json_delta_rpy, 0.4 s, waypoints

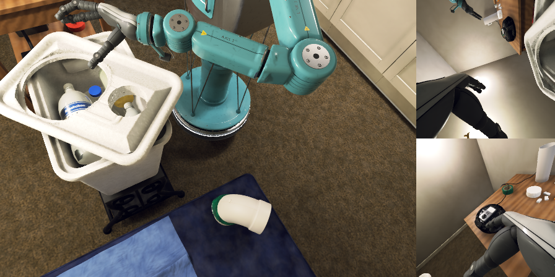R 455 -436 674, 53 67 -52, 56 -74 -38, 96, tips 15 -12 123, 21 106 124, 4 106 125. L 569 238 678, 95 3 -30, -14 93 -33, 96, tips 15 12 123, 21 -106 124, 4 -106 125. Camera 583 757 1135, -30 -36 -88, -87 47 10

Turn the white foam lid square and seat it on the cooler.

{"right": {"position": {"x": 0.1, "y": 0.0, "z": 0.0}}, "left": {"position": {"x": -11.8, "y": -10.3, "z": -105.2}, "rotation": {"roll": -2.8, "pitch": 27.7, "yaw": 11.3}, "middle": {"middle_x": 0.0, "middle_y": 0.1, "middle_z": 0.0}}}
